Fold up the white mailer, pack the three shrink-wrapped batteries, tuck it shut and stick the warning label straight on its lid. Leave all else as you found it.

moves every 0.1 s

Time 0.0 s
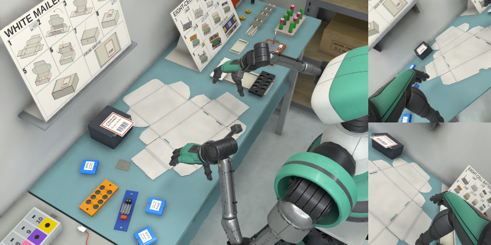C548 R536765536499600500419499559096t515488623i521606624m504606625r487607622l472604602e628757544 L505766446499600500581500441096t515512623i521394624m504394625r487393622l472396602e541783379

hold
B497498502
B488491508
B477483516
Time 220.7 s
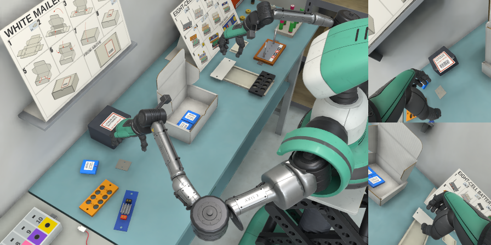C548 R539756574500600500406500534037t515521624i521572625m504573625r487573621l473575609e643731583 L453763468501600500589499455072t515497625i521410626m504409625r487409622l473408608e515730383

L458502501500480501500
L457503501500480501500
L456503502499481501500
L455504502499483501500
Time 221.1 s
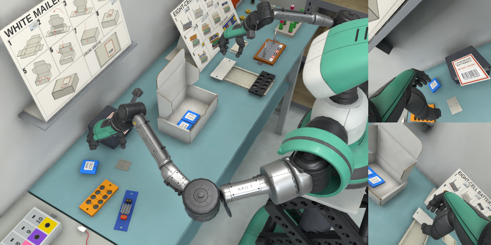C548 R539756574500600500406500534037t515521624i521572625m504573625r487573621l473575609e643731583 L434765469501600500598499481072t515497625i521410626m504409625r487409622l473408608e510730397

L459507501500488502500
L464511500500493502500
L470524499e496500529
L476533499
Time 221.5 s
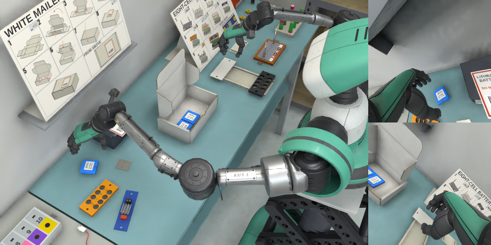C548 R539756574500600500406500534037t515521624i521572625m504573625r487573621l473575609e643731583 L419771469501600500600499493072t515497625i521410626m504409625r487409622l473408608e508730412

L486524499
L496510501
hold
hold
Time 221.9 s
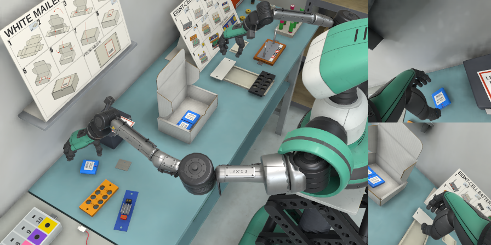C548 R539756574500600500406500534037t515521624i521572625m504573625r487573621l473575609e643731583 L415777469500600500600500493072t515497625i521410626m504409625r487409622l473408608e508731415

hold
hold
L499500501
hold
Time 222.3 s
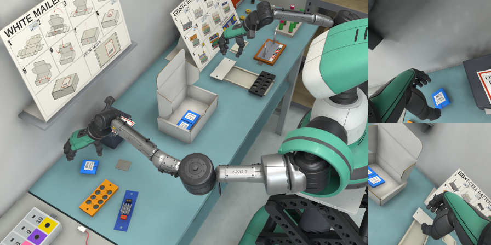C548 R539756574500600500406500534037t515521624i521572625m504573625r487573621l473575609e643731583 L415777469500600500600500493072t515497625i521410626m504409625r487409622l473408608e508731416

hold
hold
L501514500t500501500i500499500m500499500r500499500l500499499
L501528501
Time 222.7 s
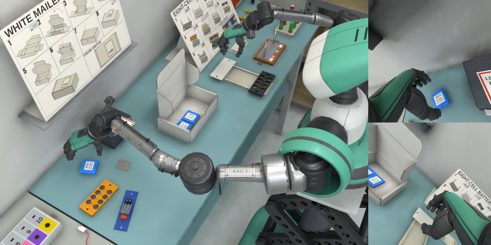C548 R539756574500600500406500534037t515521624i521572625m504573625r487573621l473575609e643731583 L415778469500600500600500493072t515497625i521410626m504409625r487409622l473408608e508732416

L501533500
L501527500
L501523500
L501518500
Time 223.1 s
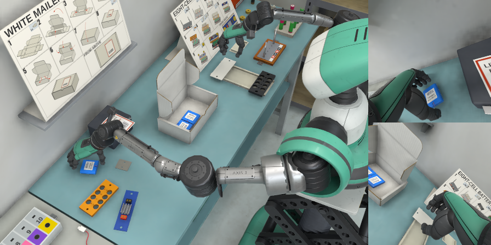C548 R539756574500600500406500534037t515521624i521572625m504573625r487573621l473575609e643731583 L415792469500600500600500493074t515497625i521409626m504408625r487408622l473410609e509737418

L500510500
L500503500
hold
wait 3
L500499499
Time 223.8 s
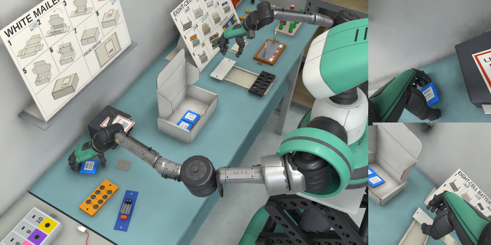C548 R539756574500600500406500534037t515521624i521572625m504573625r487573621l473575609e643731583 L415794469500600500600500493074t515497625i521409626m504408625r487408622l473410609e510738418

hold
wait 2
Lt500496500i500505500m500506500r500505500l499504500
Lt500490500i500511500m500511500r500510500l499510500
Lt500489500i500511500m500512500r500511500l499510500
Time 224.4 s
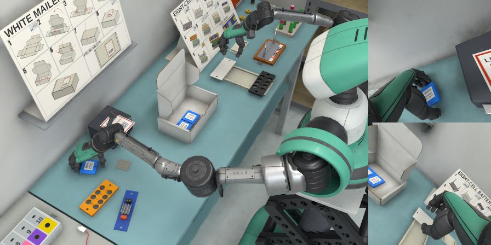C548 R539756574500600500406500534037t515521624i521572625m504573625r487573621l473575609e643731583 L415794469500600500600500493065t515494625i521414626m504413625r487412622l473415611e510738418

Lt500490500i500511500m500512500r500511500
Lt500490500i500511500m500512500r500512500l500506499
Lt500502500i500501500m500500499r500505500l500504500
Lt500494499i500501499m500499499r500501499l500502500
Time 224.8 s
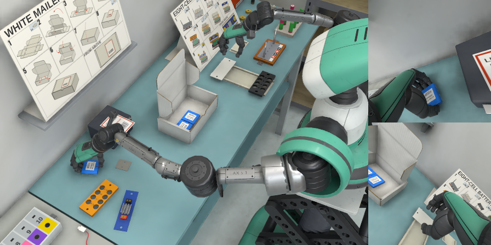C548 R539756574500600500406500534037t515521624i521572625m504573625r487573621l473575609e643731583 L415794469500600500600500493051t515489625i521423626m504424626r487424622l473425609e510738418

Lt501486498i500503499m500500499r500502499
Lt501480497i500507499m500504499r500502499
Lt500483498r500502500
Lt500482498i499511499m500507499l500502500
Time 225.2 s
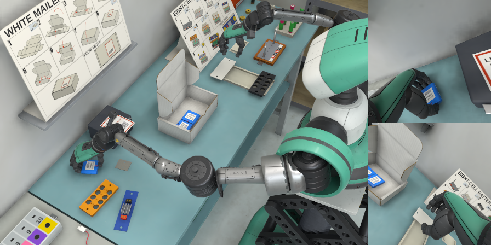C548 R539756574500600500406500534037t515521624i521572625m504573625r487573621l473575609e643731583 L415794469500600500600500493049t516486624i521422625m504422625r487422622l472425609e510738418

hold
Lt499483497
Lt499482497
hold
hold
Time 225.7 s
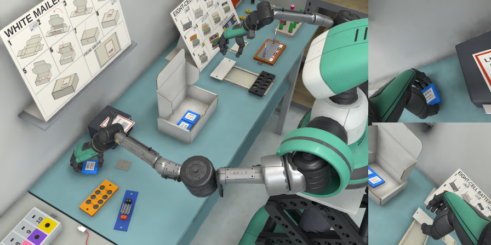C548 R539756574500600500406500534037t515521624i521572625m504573625r487573621l473575609e643731583 L415794469500600500600500493049t515486624i521422626m504422625r487423622l472427609e510738418

L501491500
L501482500
L500474500
L501468500
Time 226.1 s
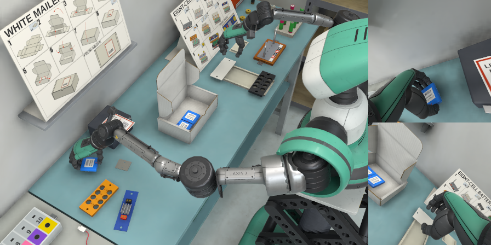C548 R539756574500600500406500534037t515521624i521572625m504573625r487573621l473575609e643731583 L415788469500600500600500493049t515486624i521422626m504422625r487422622l472427609e509736416

L505459501500501500500
L511453501500502500500e497482483
L519458501500504500500
L527468501500506499500
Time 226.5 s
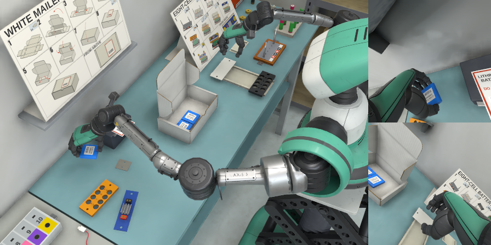C548 R539756574500600500406500534037t515521624i521572625m504573625r487573621l473575609e643731583 L420770469499600500599501490049t515486624i521422626m504422625r487422622l472427609e508730409

L537480501500511499500
L545489500500516499500
L550495499500519499500
L551496499500519498500
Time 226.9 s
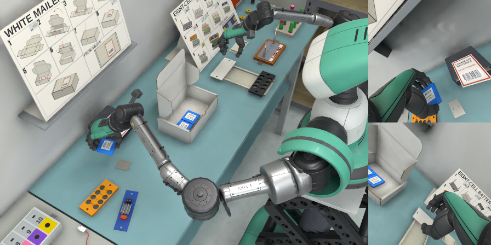C548 R539757574500600500406500534037t515521624i521572625m504573625r487573621l473575609e643731583 L437764469499600500595501470049t515486624i521422626m504422625r487422622l472427609e511731393

L553497500500520498500e513497465
L555497502501520499500t499482497r501503499
L556498504501519499500
L556499507500516498500
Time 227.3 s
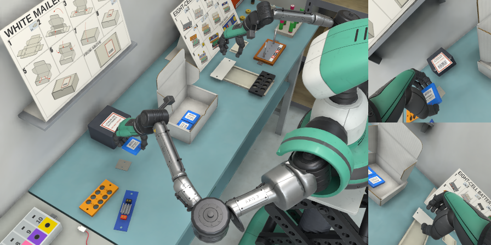C548 R539756574500600500406500534037t515521624i521572625m504573625r487573621l473575609e643731583 L460763469499600500583501445049t514487624i521423626m504422625r487423622l472427609e517730379

L554499512500512498500
L552501518
L549504525498498497500i500510499r500502500
L547508530496492494500e485504528
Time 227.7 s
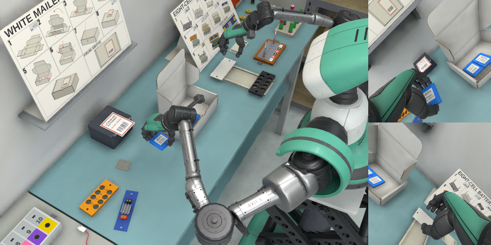C548 R539756574500600500406500534037t515521624i521572625m504573625r487573621l473575609e643731583 L479763474500600500578500437049t514487624i521423626m504423625r488423621l472427609e517730378

L544510535496489493500e482505540
L540511538496488494500e482508547
L535510543497491496500e484508552
L530508546
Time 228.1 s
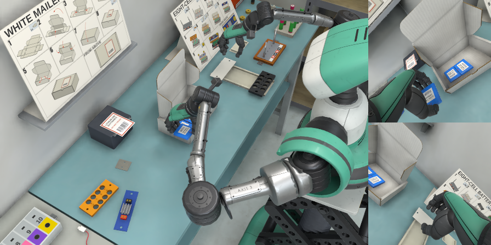C548 R539757574500600500406500534037t515521624i521572625m504573625r487573621l473575609e643731583 L499768491509599495587489451049t514487624i521423626m504422625r487422622l472427609e510733397

L526506549500499501500
L524505549501500503500
L520504548502500504500
L516505546503500504500e504501546
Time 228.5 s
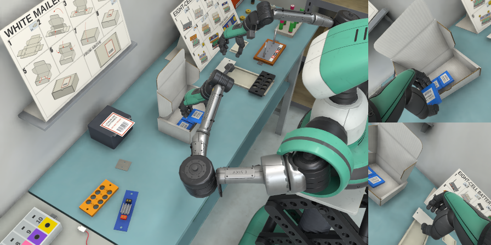C548 R539756574500600500406500534037t515521624i521572625m504573625r487573621l473575609e643731583 L509771512507600496587492452049t514487624i521423626m504422625r487422622l472427609e509736419

L509507545503500504500e506499542
L503508545502500504500
L497509545502500503500
L493509542502500503500
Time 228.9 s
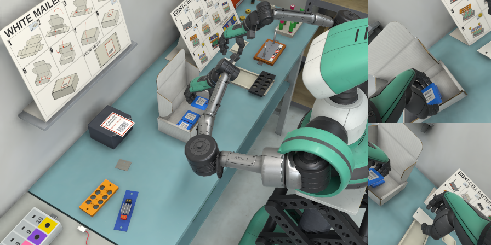C548 R539756574500600500406500534037t515521624i521572625m504573625r487573621l473575609e643731583 L512774531502600498588497452049t514487624i521423626m504422625r487422622l472427609e513736437

L493506526502500502500
hold
hold
hold
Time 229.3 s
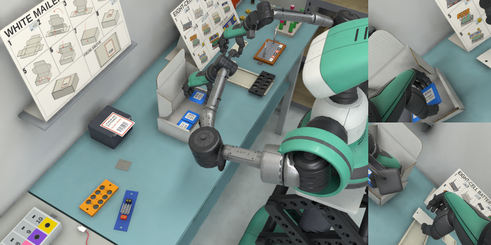C548 R539757574500600500406500534037t515521624i521572625m504573625r487573621l473575609e643731583 L510776538500600499588499452049t514487624i521423626m504422625r487422622l472427609e515736442

hold
hold
L501513506
L501526511
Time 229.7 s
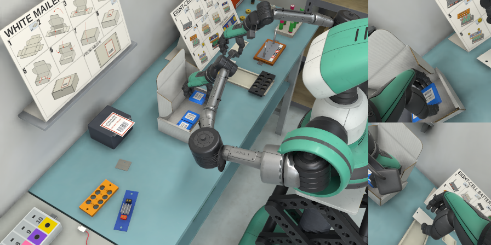C548 R539756574500600500406500534037t515521624i521572625m504573625r487573621l473575609e643731583 L510778539500600500588500452049t514487624i521423626m504422625r487422622l472427609e515737443

L501531510e506510508
L500527506
L500522502
L500517499t501482497m500507498r500502500
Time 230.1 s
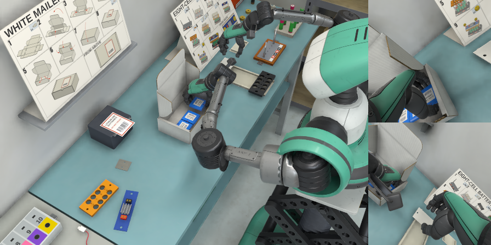C548 R539757574500600500406500534037t515521624i521572625m504573625r487573621l473575609e643731583 L510790542501600500588499452049t514487624i521423626m504422625r487422622l472427609e518742445

L499510496
L498505494500500501500
L498503495
L499502498
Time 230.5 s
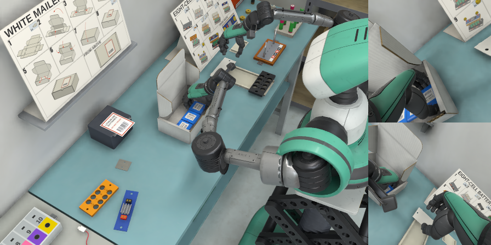C548 R539756574500600500406500534037t515521624i521572625m504573625r487573621l473575609e643731583 L509793540500600500588500452049t514487624i521423626m504423625r487422622l472427609e517743443

L500501500
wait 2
Lt501486499i500507499m500505499
Lt500495500i500502500m500502500r500501500
Lt500501500i500499500m500499500r500499500l500499500
Lt500501500i500498500r500498500l500498500
Lt500501500i500498500m500498500r500497500l500497500
Lt500502500i500498500m500497500r500497500l500497500
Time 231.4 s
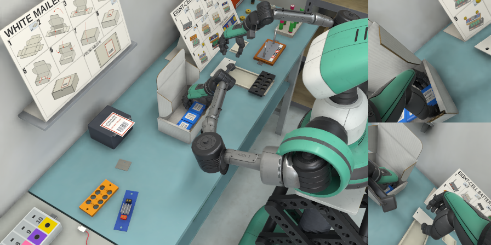C548 R539756574500600500406500534037t515521624i521572625m504573625r487573621l473575609e643731583 L509793540500600500588500452054t514489624i521421626m503421625r487420622l472424609e517743443

Lt500505500i500493500m500494500r500494500l500493500
Lt500509500i500487499m500489500r500489500l500484499
Lt501508500i500484499m500489500r500489500l500484498
Li500491499
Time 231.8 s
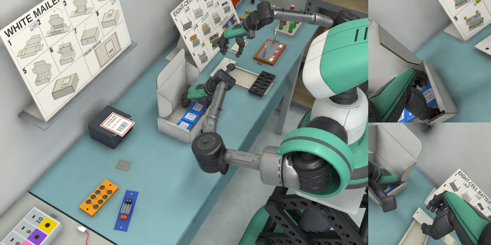C548 R539756574500600500406500534037t515521624i521572625m504573625r487573621l473575609e643731583 L509793540500600500588500452074t515497624i521407625m503410625r487409622l472408608e517743443

Li500498500
Li500502500
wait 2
L500498500i500501500
L500488500
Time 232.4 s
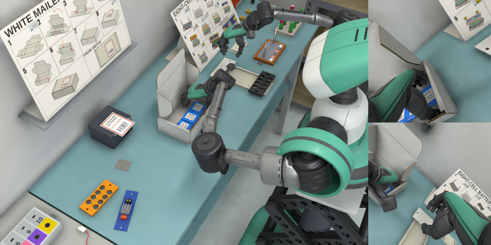C548 R539756574500600500406500534037t515521624i521572625m504573625r487573621l473575609e643731583 L509793540500600500588500452076t515499624i521407625m503408625r487407622l473408608e517743443

L500476499
L500468497e494485497
L499465493e493483495
L498467485
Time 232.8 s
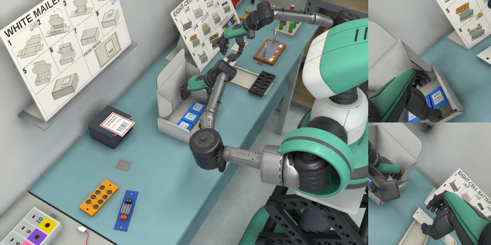C548 R539756574500600500406500534037t515521624i521572625m504573625r487573621l473575609e643731583 L509779538499600500588501452076t515498624i521408625m503408625r487407622l473408608e515738442

L497473476500501499500
L501482464499503497500
L505487454498505496500
L505491449498507497500e490497451
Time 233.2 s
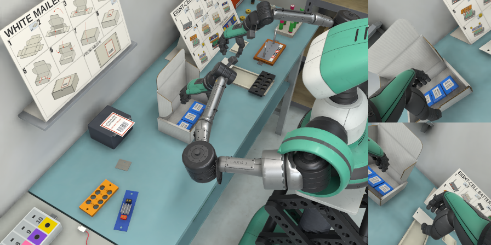C548 R539757574500600500406500534037t515521624i521572625m504573625r487573621l473575609e643731583 L510772522503600499585497448076t515498624i521408625m503408625r487407622l473408608e511736429

L502493451498508498500
L497494457499511499500
L493495463501513501500
L491496468503515503500
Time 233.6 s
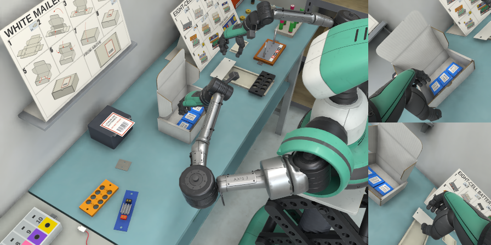C548 R539756574500600500406500534037t515521624i521572625m504573625r487573621l473575609e643731583 L508769505501600499575499434076t515498624i521408625m503408625r487407622l473408608e509735408

L491496471505516505500
L492497475506517505500
L493498479506517505500
L493499482506517504500
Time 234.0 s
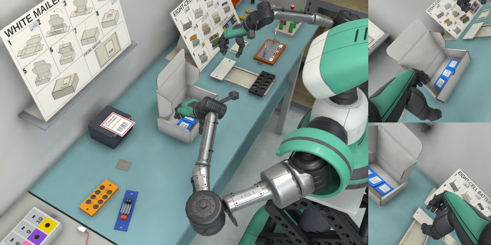C548 R539756574500600500406500534037t515521624i521572625m504573625r487573621l473575609e643731583 L504768495494599508556510418076t515498624i521408625m503408625r487407622l473408608e513734388

R499499499 L494500484507516503500
R496496495500501501500 L493500484507516503500
R492492490501502503500 L493500483507516503500
R485486481502503505500 L492501482507515503500
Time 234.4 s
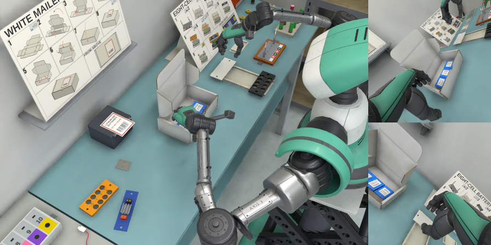C548 R537754571497600501407497536037t515521624i521572625m504573625r487573621l473575609e641732583 L501768489492598519535521409076t515498624i521408625m503408625r487407622l473408608e520732374

R478480473503504507500 L491503482508515502500
R473476466504506509500 L489504483508516502500
R470473462505506511500 L487504484508516502500
R469473461505506511500e450501492 L486505486508515501500
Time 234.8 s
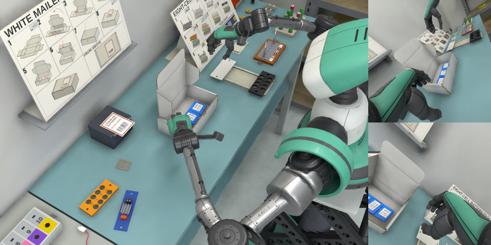C548 R524744557484598508411482543037t515521624i521572625m504573625r487573621l473575609e625735583 L496770482496595532513532406076t515498624i521408625m503408625r487407622l473408608e527730365

R471474464505506510500 L486506488507514501500
R482483477503504506500 L491503493505509501500
L498501498502504500500
hold
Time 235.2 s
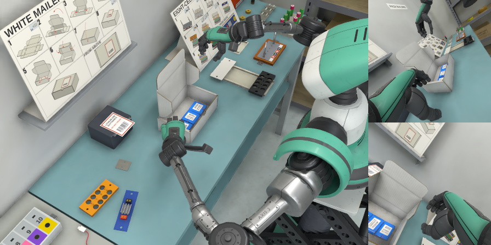C548 R517738549478597512415475546037t515521624i521572625m504573625r487573621l473576609e611735580 L493771480499593538502538407076t515498624i521408625m503408625r487407622l473408608e528731364

hold
hold
hold
R485488485502499502500 L501504504503506500500t500495500i500507500m501505500r500504500l500505501
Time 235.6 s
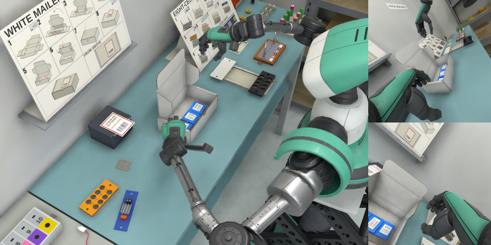C548 R518738549477597512415475546037t515521624i521572625m504573625r487573621l473576609e611735580 L493771480499593537502537407076t515498624i521408625m503408625r487407622l473408608e528731364

R471477471503498503500 L503507509506511500500l500505501
R463473463503497504500 L503510510507513500500t500495500i500506500m500505500r500504500e493511511
R462476463503497504500 L503510509507512499500t500495500i500503500m500505500r500504500l499499499
R463479465504497504500 L504508509506510499500t500496500i500503500m500501500r500504500
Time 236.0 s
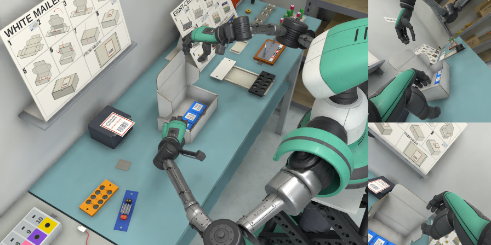C548 R501727534472595515415468541037t515521624i521572625m504573625r487573621l473576609e593730572 L495775485508588546486547413062t515492624i521416625m504415625r487413622l473417611e525736368

R463483467503498504500 L504509508504508499500t500486499i500508500m500504500
R465488473502498504500e472487477 L503508507503505500500t500498500i500502500m500501500
R469495481 L503508505t500502500i500498500
R474505489501499502500 L503508504501501500500
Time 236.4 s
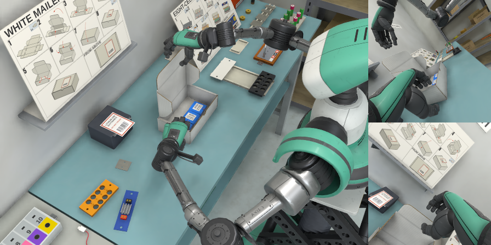C548 R487723524468593518415464538037t515521624i521572625m504573625r487573621l473576609e580725562 L497779487511587549480550416057t515489624i521418625m504416625r487415622l473417611e524740372

R479515495 L502508504t500503500
R483528499 L502509503
R486535501 L501508502
R491525502 L501505501
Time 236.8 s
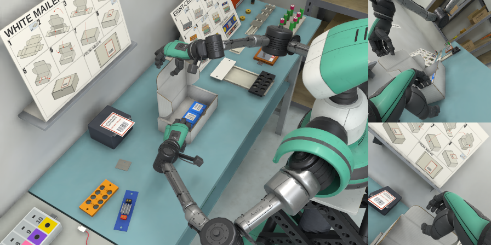C548 R480735524468593518415463538037t515521624i521572625m504573625r487573621l473576609e578730559 L497782489512586549480551416059t515490624i521416625m504415625r487415622l473417611e524742373

R497510501 L500503500
R500501500 L500502500499500500500
L500502500
Lm500502501
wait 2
Rt500504500i500495500m500496500r500495500l500494500 L500504500m499502501
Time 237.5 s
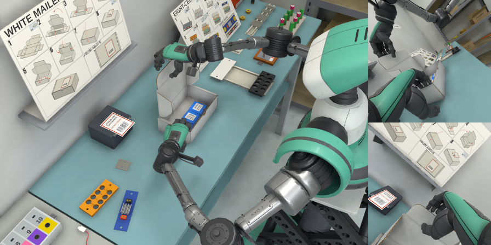C548 R480736524467593518415463538037t515521624i521572625m504573625r487573621l473576609e578731559 L497782488511586550480551416060t515490624i521416625m504415625r487415622l473417611e524742373

L500505500
Rt500504500i500495500m500496500r500495500 L500506500m499503501
Rt500504500i500495500m500495500r500495500l500495500 L500507500
Ri500495500r500495500l500495500
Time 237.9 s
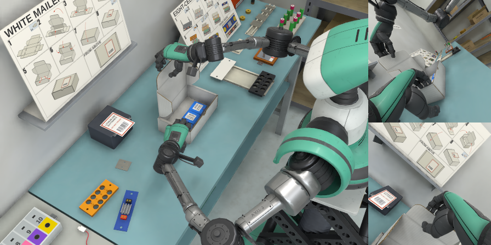C548 R480736524467593518415463538028t515525624i521567625m504569625r487568621l473570609e578731559 L497782488511586550480551417060t515490624i521416625m504415625r487415622l473417611e524743373

Rt500503500i500495500m500495500r500495500l500495500
Rt500504500i500495500m500495500r500495500l500495500 Lm500504501
Ri500495500r500495500l500496500
Rt500504500i500495500m500495500r500495500l500496500 Lm500505501
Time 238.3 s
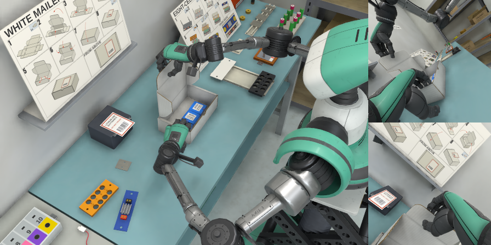C548 R480736524467593518415463538018t515529624i521561625m504563625r487562622l472563609e578731559 L497782488511586551480552417060t515490624i521416625m504414625r487415622l473417611e524743373

Rt500504500i500495500m500495500r500495500l500496500
R502501500501500503500t499504500i500495500m500495500r500495500l500496500
R505502498503500506500t499504500i500494500m500495500r500495500l500496500 Lm499506500
R509503496506500510500t500504500i500494500m500495500r500495500l500496500
